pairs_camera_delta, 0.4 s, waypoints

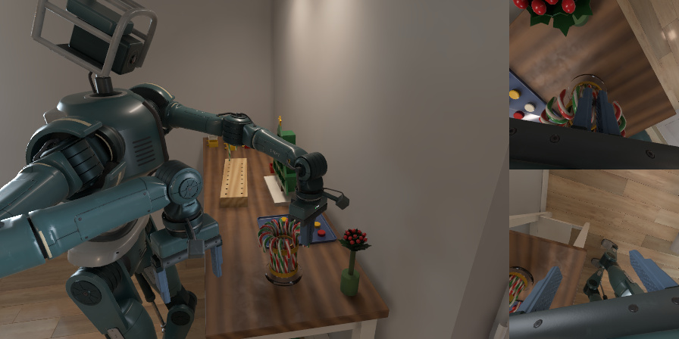R -117 211 619, 3 92 40, -80 26 -54, 96. L 137 183 869, 2 91 40, -66 32 -69, 8. Base. Camera 679, -3 -92 -40

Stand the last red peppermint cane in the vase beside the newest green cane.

R: position x=+0 y=+0 z=+0 rotation rx=+0.0 ry=+0.0 rz=-0.1 | L: position x=+1 y=+16 z=+8 rotation rx=+0.0 ry=+0.1 rz=+0.0 grip=+15
